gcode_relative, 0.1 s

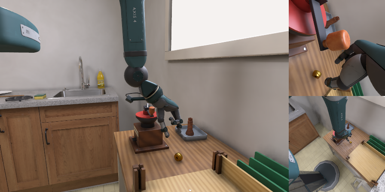R 562 -80 953, 9 -33 -94, 96 28 0, 28, tips 15 17 124, 15 77 125, 6 44 74. Base. Camera 271 -562 1189, 35 92 -19, 93 -36 -1

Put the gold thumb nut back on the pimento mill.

G91 G1 X0.5 Y-1.0 Z-10.4
